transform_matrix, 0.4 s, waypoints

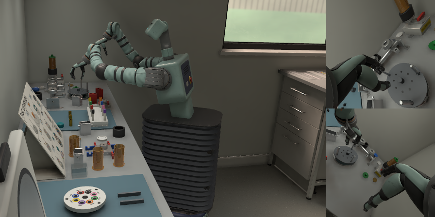R 638 -282 244, 0 0 -100, 87 50 0, 81, tips 13 -10 103, 18 89 104, 3 90 105. L 670 -28 133, 1 1 -100, -92 -40 -2, 30, tips 12 -18 104, 20 -61 105, 5 -61 105. Base. Camera -341 1992 713, 21 -92 -32, -97 -24 6
right matrix: -0.498 0.867 -0.001 0.638 0.867 0.498 0.004 -0.282 0.004 0.002 -1.000 0.244; gripper: 0.081; thumb: 0.013 -0.010 0.103; index: 0.018 0.089 0.104; middle: 0.003 0.090 0.105
left matrix: 0.396 -0.918 0.013 0.670 -0.918 -0.395 0.011 -0.028 -0.005 -0.016 -1.000 0.133; gripper: 0.030; thumb: 0.012 -0.018 0.104; index: 0.020 -0.061 0.105; middle: 0.005 -0.061 0.105
base: 0.000 0.000 0.000

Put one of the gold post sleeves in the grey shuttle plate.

right matrix: -0.498 0.867 0.000 0.639 0.867 0.498 0.002 -0.281 0.002 0.001 -1.000 0.244
left matrix: 0.196 -0.981 0.007 0.616 -0.981 -0.196 0.008 0.105 -0.006 -0.008 -1.000 0.139; gripper: 0.031; thumb: 0.013 -0.018 0.104
